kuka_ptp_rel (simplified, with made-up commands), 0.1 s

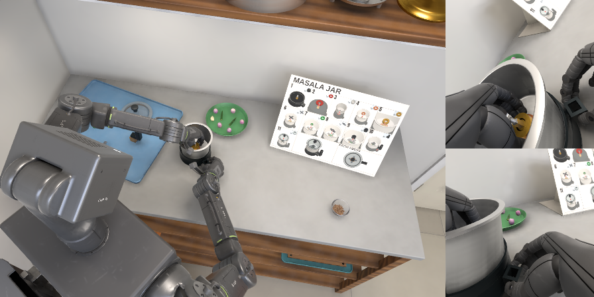R joints 29 5 -64 75 -11 -40 109, 525 131 24, 18 68 -71, 97 -25 0, 16, tips 13 23 104, 20 52 106, 5 52 105, -8 36 47, -18 35 43. L joints 57 48 -87 98 29 -53 68, 540 205 51, -2 0 -100, -100 3 2, 33, tips 12 -17 105, 21 -63 106, 6 -62 105, -8 -36 47, -18 -35 43. Torso joints 797. Base. Camera 43 -269 1082, 45 31 -83, 62 -78 5

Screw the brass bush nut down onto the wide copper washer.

R: GRIP(1.2)
L: PTP_REL {A1 -0.02, A2 -0.30, A3 0.08, A4 -0.06, A5 -0.11, A6 -1.12, A7 1.45}
L: GRIP(31.9)
L: SET_thumb({thumb_x 0.0, thumb_y 1.0, thumb_z 0.0})
